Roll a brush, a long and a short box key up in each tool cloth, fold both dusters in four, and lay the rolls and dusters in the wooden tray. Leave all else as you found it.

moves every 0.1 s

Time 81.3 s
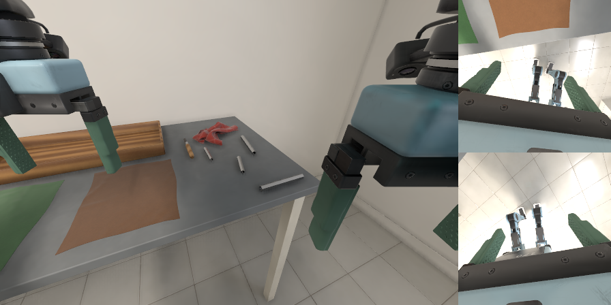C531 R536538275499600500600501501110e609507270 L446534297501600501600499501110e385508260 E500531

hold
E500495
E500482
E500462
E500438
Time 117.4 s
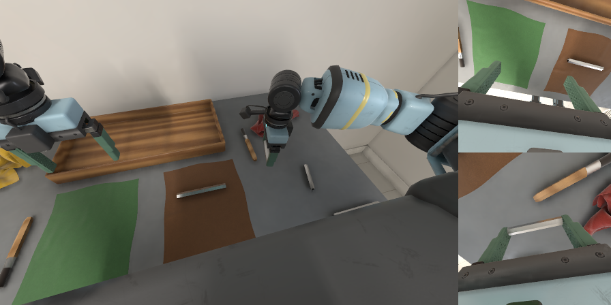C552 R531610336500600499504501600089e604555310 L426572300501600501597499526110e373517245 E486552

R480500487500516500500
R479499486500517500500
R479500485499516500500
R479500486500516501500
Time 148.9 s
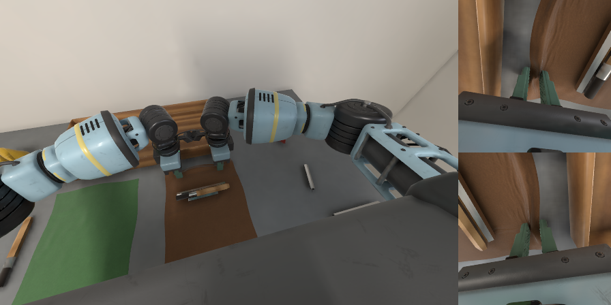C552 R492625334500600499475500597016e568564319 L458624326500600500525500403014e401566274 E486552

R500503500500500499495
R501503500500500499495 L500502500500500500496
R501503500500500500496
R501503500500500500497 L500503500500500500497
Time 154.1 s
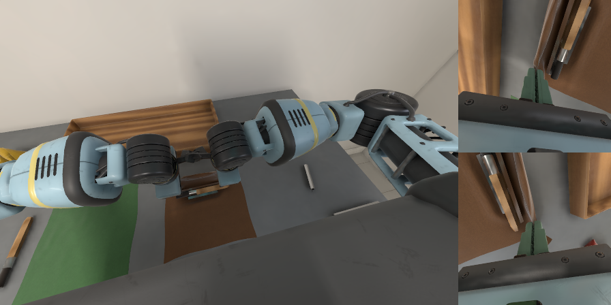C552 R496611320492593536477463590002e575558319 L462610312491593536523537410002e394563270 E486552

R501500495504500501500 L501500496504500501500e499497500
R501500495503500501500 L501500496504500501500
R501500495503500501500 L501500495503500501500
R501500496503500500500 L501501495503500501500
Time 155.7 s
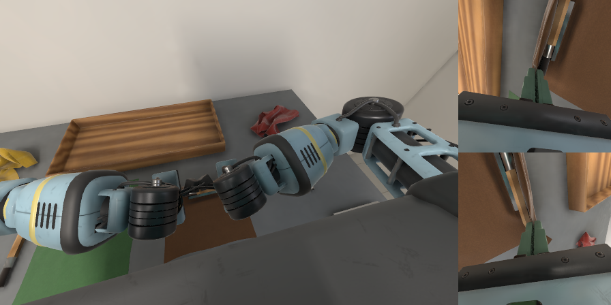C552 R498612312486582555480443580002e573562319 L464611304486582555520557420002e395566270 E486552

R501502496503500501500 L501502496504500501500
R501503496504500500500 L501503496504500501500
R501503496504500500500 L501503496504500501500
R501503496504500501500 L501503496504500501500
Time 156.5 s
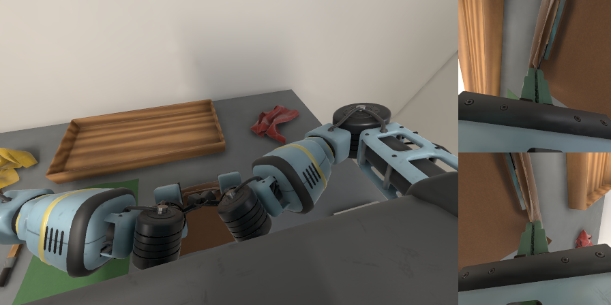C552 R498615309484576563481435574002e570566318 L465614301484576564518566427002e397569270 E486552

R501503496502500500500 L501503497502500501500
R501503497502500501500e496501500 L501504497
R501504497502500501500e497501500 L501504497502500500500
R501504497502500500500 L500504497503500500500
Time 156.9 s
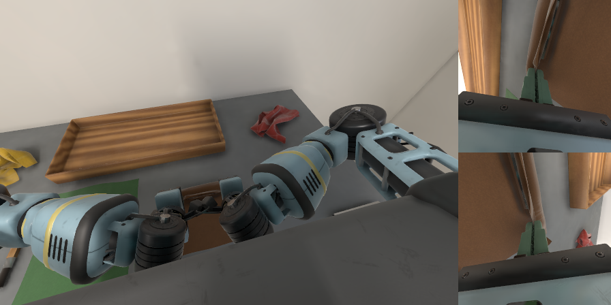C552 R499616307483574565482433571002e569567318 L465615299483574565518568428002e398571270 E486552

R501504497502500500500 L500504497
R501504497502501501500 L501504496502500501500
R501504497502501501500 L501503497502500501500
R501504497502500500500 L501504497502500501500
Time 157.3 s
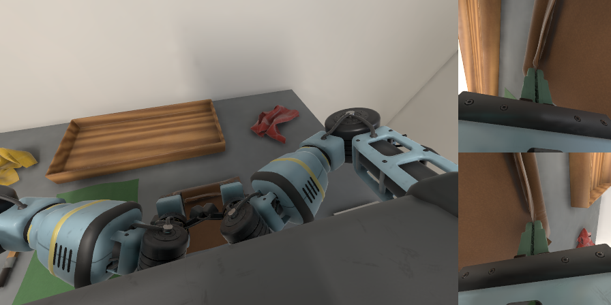C552 R499618306483572568483430570002e568569317 L465617298483571568517570431002e399573270 E486552

R501503498502500500500 L500503498
hold
hold
R500502500 L500502500
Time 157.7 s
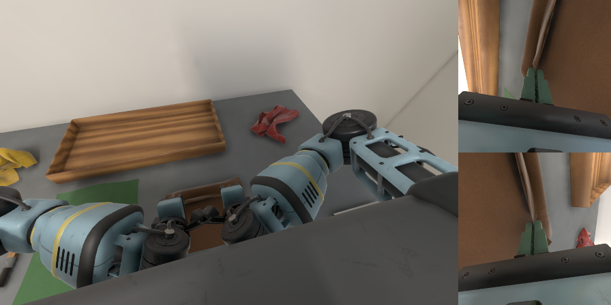C552 R499619305483570569483429568002e567570317 L465618297482570569517571432002e399573270 E486552

R500504500 L500504500500499499500
R500504500499500500500 L500504500
R500504500 L499504500
hold
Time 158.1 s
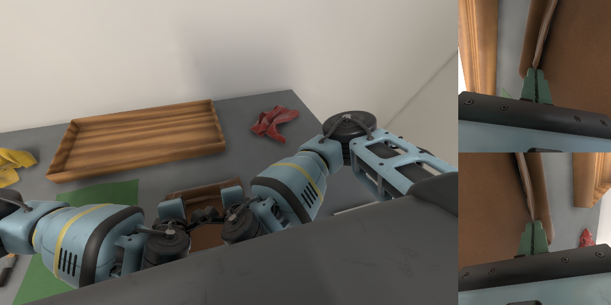C552 R499620305483571568483430569002e568571316 L465619297483571569518571432002e399574270 E486552

hold
hold
R500500500500500500516 L500500500500500500516
hold
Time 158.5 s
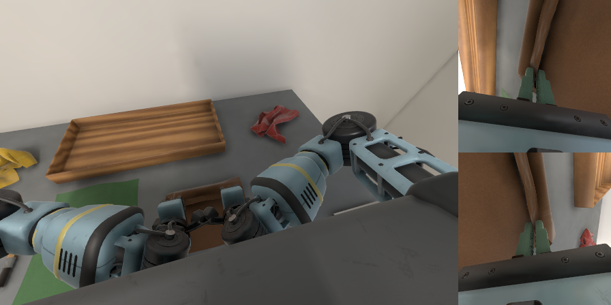C552 R499621305483571568483430569013e568571316 L465620297483571569518571432015e399574269 E486552

hold
hold
hold
hold
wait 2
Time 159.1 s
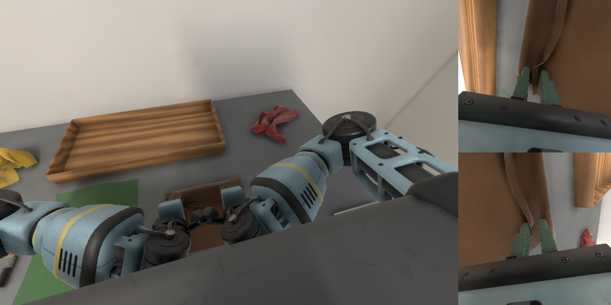C552 R499621305483571568483430569018e568571316 L465620297483571569518571432018e399574269 E486552

R500498496499499500500 L502498496499500500500e502497503
R500496491497499499500 L504496492497500499500
R500493489495500499500 L506493490494501499500
R499490489492500498500 L506490490491501498500
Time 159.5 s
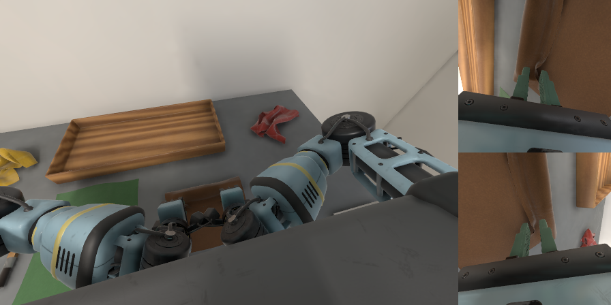C552 R499619302483574565482433572018e567571316 L467618295484574565518567428018e400574270 E486552

R500488492489500497500 L504488493489500498500
R500487496487500497500e504482506 L501487496487500497500e496484504
R500488499487500497500e505474508 L500488500486500497500e493475506
R499489501486500496500e507478505 L499489502486500497500e492479503
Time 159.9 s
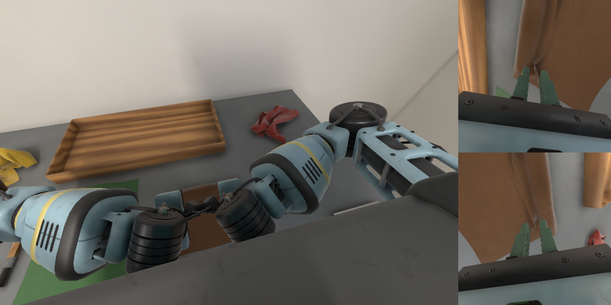C552 R499614300487585551479448583018e568564319 L468612293487585550521552417018e399567272 E486552

R499491503486500496500 L499491503486500497500e492487499
R499492504486500497500 L499493504486500497500
R499493505486500497500 L499494505486500497500
R499493506486500497500 L498493505486500496500
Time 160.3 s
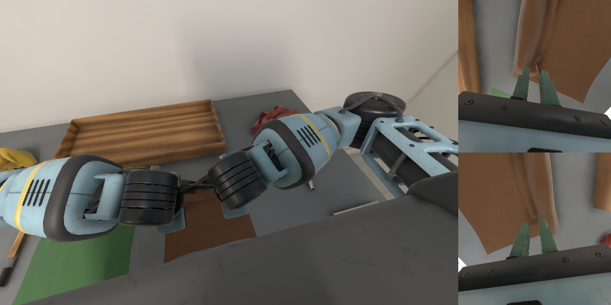C552 R499610302492595531477468592018e572559319 L468609294492595531523532408018e396563272 E486552

R499493506487500497500 L498493506486500496500
R498493506487500497500 L499493506487500497500
R499495505489500497500 L499494505489500498500
R499496503492500498500 L499496504492500498500
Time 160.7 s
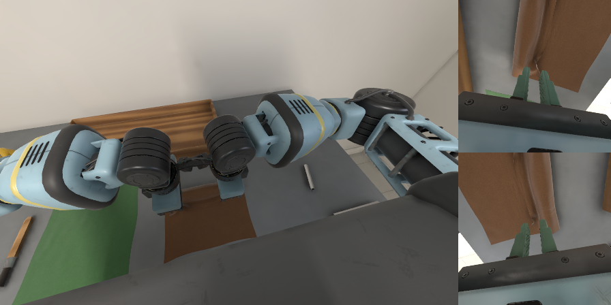C552 R498607304497599512476487596018e574558319 L467606297497599512524512404018e395561272 E486552

L499498502
R500499501 L500499500
hold
hold
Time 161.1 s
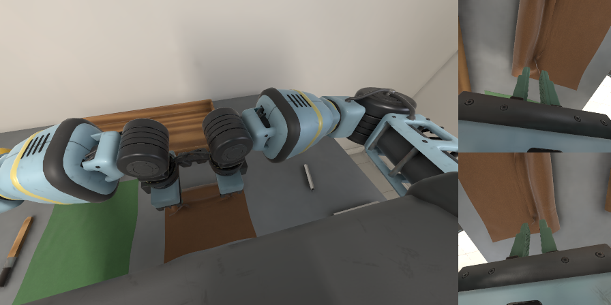C552 R498606304497600509475491597018e574558320 L467605297498600509524509403018e395561272 E486552

R498502502499500500540 L500502503499500500540
R496505504498500501540 L501505506498500499540
R494508507496500501540 L502508508498500497540
R493509509496500501528 L503509510498500496528
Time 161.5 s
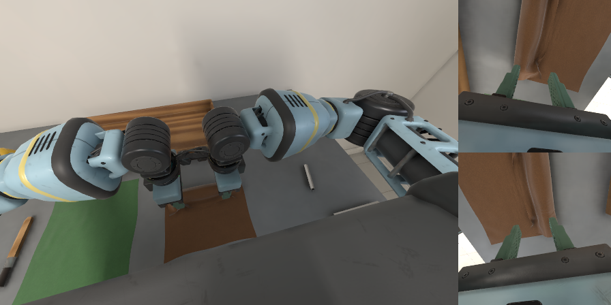C552 R496608306497600505476494597056e574559319 L467607299500600506524506403057e395562271 E486552

R492510509496500502500 L502511511497500496500
R493511509495500502500 L502512510496500496500
R494513508496500502500 L503513509
R496514506 L502514507499500498500
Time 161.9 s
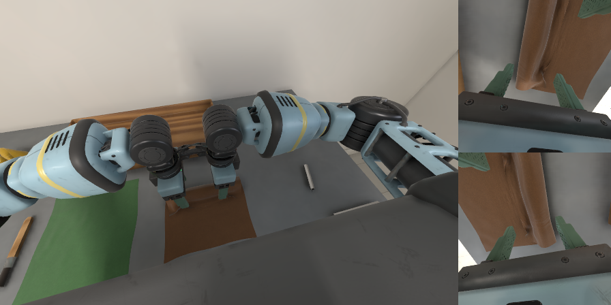C552 R493613310494600499476500597070e574562318 L468613304505600502525501403070e396565271 E486552

R498515503499500501500 L501515504
R499516501 L500515501
R499513500 L500513500
R500509500 L500509500
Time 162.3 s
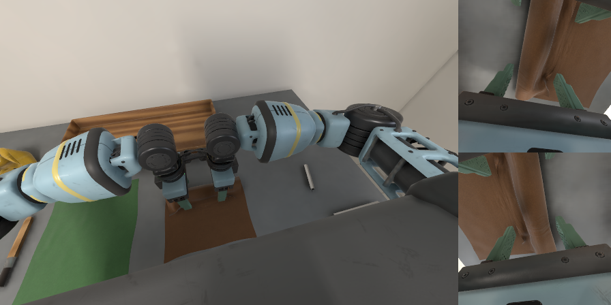C552 R493620311493600498476501597070e574566318 L469619305507600502525500403070e396569270 E486552

R500504500 L500505500
L500502500
R500500500
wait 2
R500502500 L500502500
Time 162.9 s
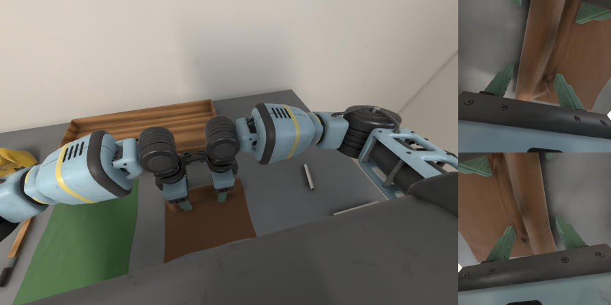C552 R493621311493600498476500597070e574566317 L468620305507600502525500403070e396569270 E486552

R500504500 L500503500
R500505500 L500504499
R500505500 L500504499
R500505500 L500505500
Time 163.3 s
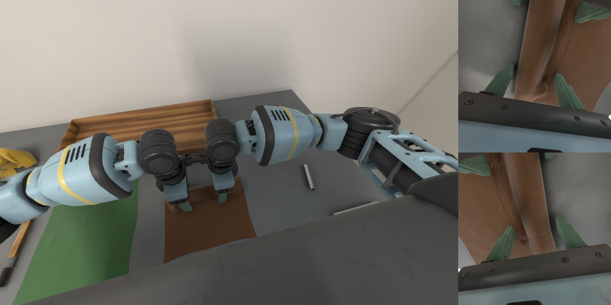C552 R493623311493600498476500597070e574567317 L468622305507600502525500403070e396570269 E486552

R499504500 L500504500
R499503500 L501502500
R500501500
hold
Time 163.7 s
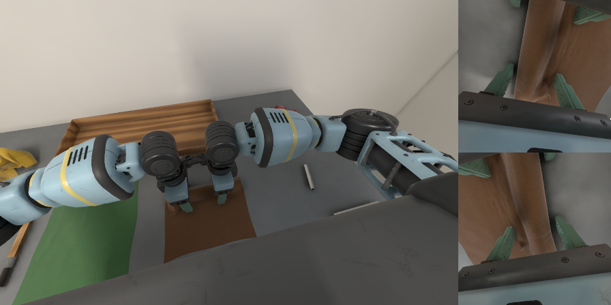C552 R493624311493600498476500597070e574568317 L469623305507600502525500403070e397571269 E486552

hold
R500500500501500499497 L500500500500500500497
hold
R500500500500499500497 L500500500500500500497
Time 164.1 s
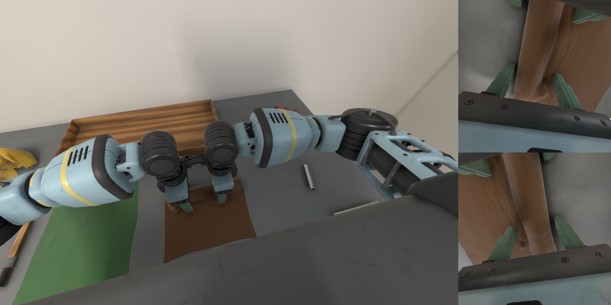C552 R493624311494600499475500597064e573568317 L469623305507600502525500403064e397571269 E486552

hold
R500500500500500500497 L500500500500500500497
hold
R500500500500500500497 L499500500500500500497
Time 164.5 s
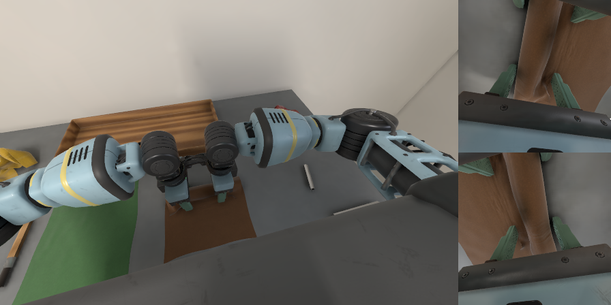C552 R493624311494600499475500597058e573568317 L469623305507600502525500403058e397571269 E486552

Re500496501
R500500500500500500497 L500500500500500500497
hold
R500500500500500500497 L500500500499500500497
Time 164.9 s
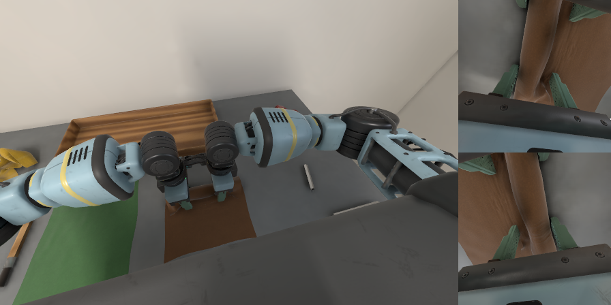C552 R493624311494600499475500597052e573567317 L468623305507600501525500403052e396571269 E486552

L500500500
R500500500500500500497 L500500500500500500497
hold
R500500500500500500497 L500500500500500500497
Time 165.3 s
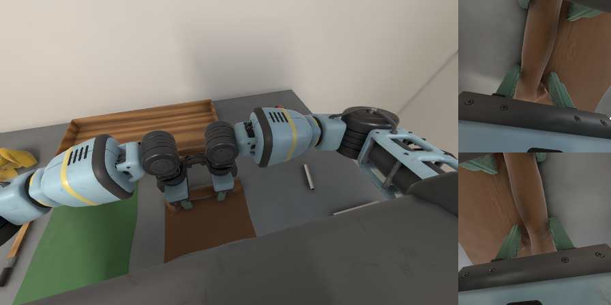C552 R493624311494600499475500597046e573567317 L468623305507600501525499403046e397571269 E486552

hold
R500500500500500500497 L500500500500500500497
hold
R500500500500500500497 L500500500500500500497
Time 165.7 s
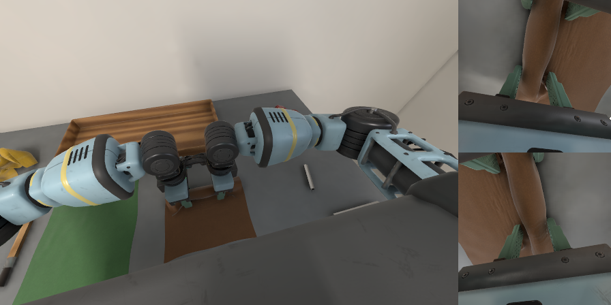C552 R493624311494600499475500597040e573567317 L468623305507600501525499403040e397571269 E486552

hold
R500500500500500500497 L500500500500500500497
hold
R500500500500500500497 L500500500500500500497
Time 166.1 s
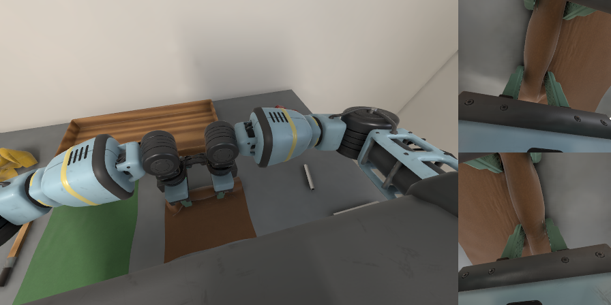C552 R493624311494600499475500597034e573567317 L468623305507600501525499403035e397571269 E486552

hold
R500500500500500500497 L500500500500500500497
hold
R500500500500500500497 L500500500500500500497
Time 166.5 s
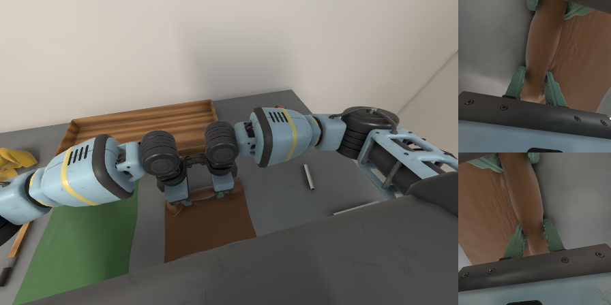C552 R493624311494600498475500597031e573567317 L468623305507600501525499403031e397571269 E486552

hold
R500500500500500500497 L500500500500500500497
hold
hold
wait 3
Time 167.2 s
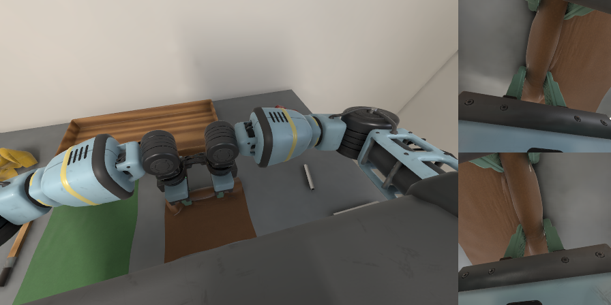C552 R493624311494600498475500597031e573567317 L468623305507600501525499403031e397571269 E486552

R500499501502501501496 L500500500503500500496
R500498501505501502500 L500499500506500501500
R500497501508501502500 L501497500508500502496
R500495501511501503496 L500495501510500503500
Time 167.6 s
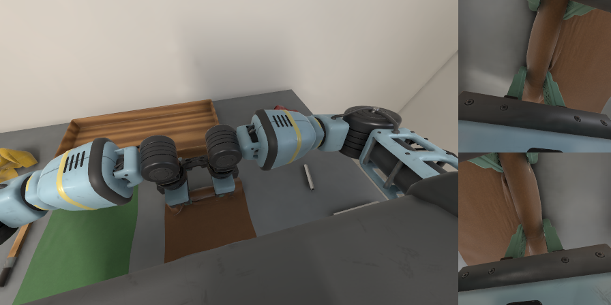C552 R493623311491599508475491596029e574567317 L468622305504599511525510404029e396571269 E486552

R499495502512501503496 L500495501512500503496e497495500
R499495502511501503505 L500496501512500502500e497496500
R499495502511501503500 L500496501511500502500
R499496502512501504500 L500496502511500502505
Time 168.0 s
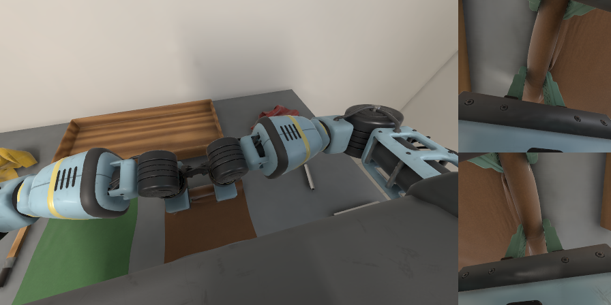C552 R493621312487596525476473593028e575566317 L468620306500596528524528407028e395569269 E486552

R499496503512501504500 L500496502512500503500
R499497503511501503500 L500497502512500503500
R499497503511501503500 L500497502512500502500
R499496503512500503500 L500496502511500502500
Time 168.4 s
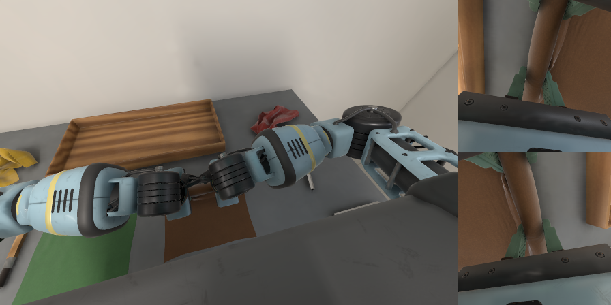C552 R492620313482589541478456587028e574566317 L468619307496589545522545414028e395569268 E486552

R499496503512500503500 L500496502511500503500
R499497503512501504500 L500497503512500503500
R499497503512501504500e496501500 L500497503512500502500
R499497503511501503500 L500497502512500502500
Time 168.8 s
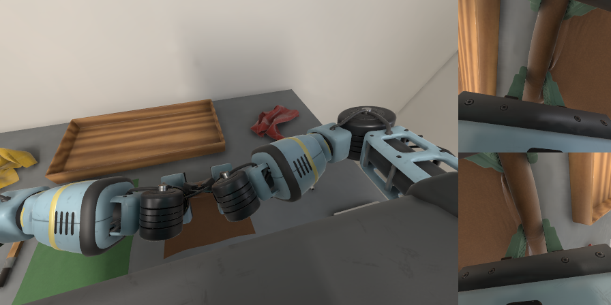C552 R492618314478579557481439577028e573567317 L468617308492579560519561423028e396571269 E486552

R499497503511501503500 L500497502512500502500
R499497503512500503500 L500498503511500502500
R499497504512500503505 L499498504511500503505
R500499503511500503505 L499498503511500503500e505502503
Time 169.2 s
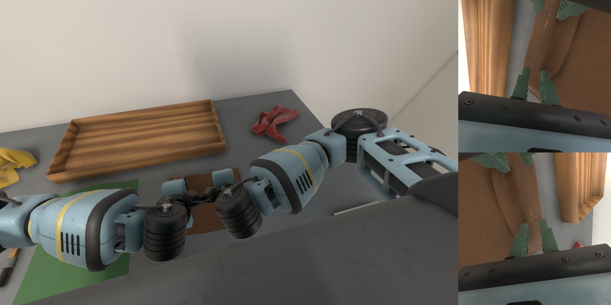C552 R491617316475567570484426565019e571569317 L467616309489567573516574435019e397572269 E486552

R500499501506500502505 L500499502507500502496
R500500500502500500505
R500500500500500500505 L499500500500499500496
R500501500500500500505
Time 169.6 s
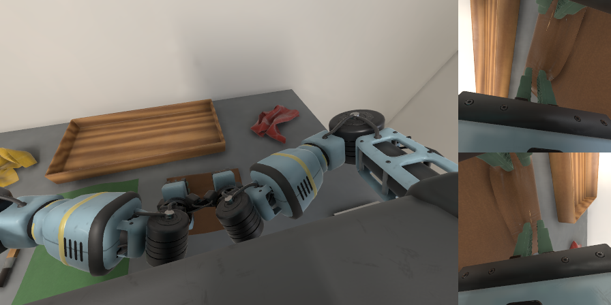C552 R491616316474564572485423563009e570569317 L467616310488564576516577438011e398572269 E486552

R500500500500500500505 L500500500500500500497
R500500500500500500505
R500500500499500500505 L500500500499500500497
R500499501496500499505 L499499501496500499500
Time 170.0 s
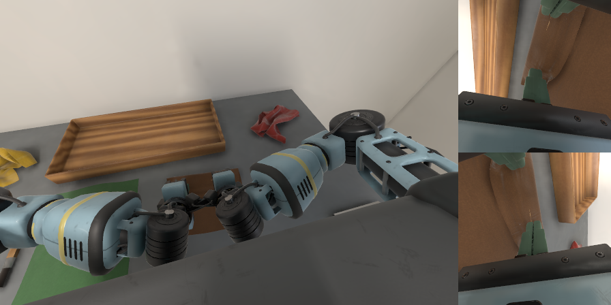C552 R491617316474565571485424564000e571569317 L467615310488565575516576437000e398572269 E486552

R500498502493500498490 L499498503493500498500
R500497503489500497500 L499497504489500497500
R500496502486500496500 L498497504486500497500
R500495503485500496500 L498496504485500497500
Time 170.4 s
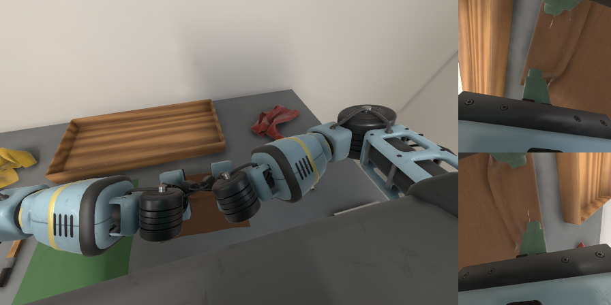C552 R491615317478578559481437576000e573566317 L467614311491578562519563425000e396569269 E486552

R499496503485499496500 L499496504485500496500
R499496503485499496500 L499496504485500496500
R499497503485500496500 L498496505485500497500
R499498504485500496500 L498498506485500497500
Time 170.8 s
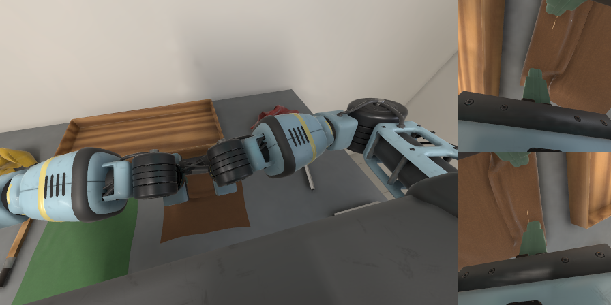C552 R491614318483590539478458588000e574563318 L466612313496590543522543412000e394566270 E486552

R499500505485500496500 L498500507485500496500
R499501506486500497500 L498502508485500496500e502493504
R498502506485500497500e497495501 L498502508485501496500
R499502507485500496500 L498502508485500497500
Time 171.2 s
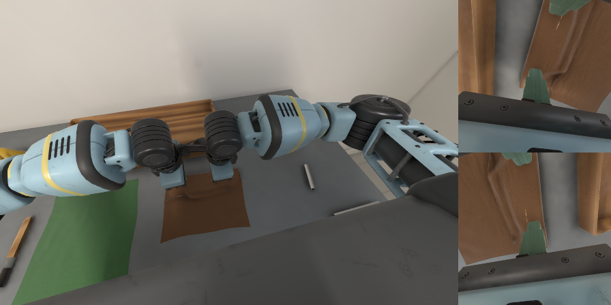C552 R490614321489598517476480595000e574561319 L465613317502598521524520405000e395563271 E486552

R498502507486500496500 L499502508485500497500
R498504505486500497500 L499504507486500496500
R499503504488500498500 L499504506489500497500
R500505503 L499506503494500499500
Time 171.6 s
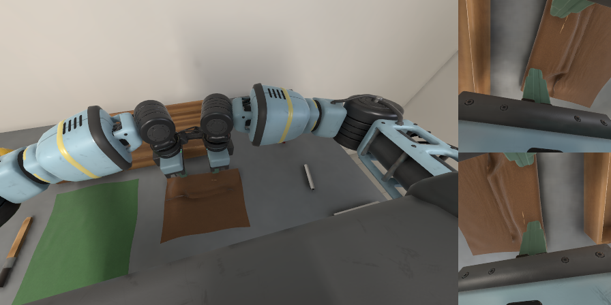C552 R490616323493600499476500597000e571561319 L465615320507600502525501403000e399563273 E486552

R500506501499500499500 L499505501498500500500
R500504500 L499503500
R500501500500500500500
hold
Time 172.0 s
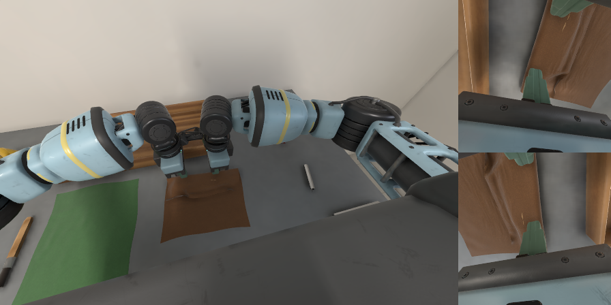C552 R490617323493600498475500597000e571562319 L464616320507600502524500403000e399564274 E486552

hold
hold
R500501500 L500501500
L500502500
R500502500 L500502500
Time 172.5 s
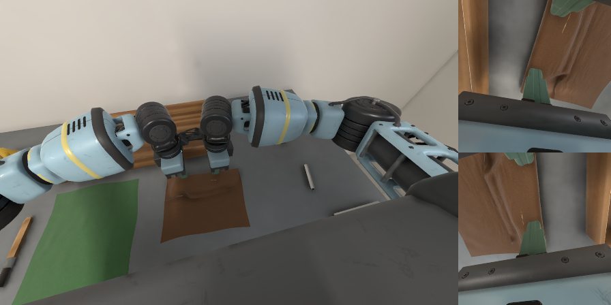C552 R490617323493600498475500597000e571562319 L464616320507600502525500403000e399564273 E486552

L500502500
R499502500 L500502500
R499502500 L501502500
R500502500 L501502500
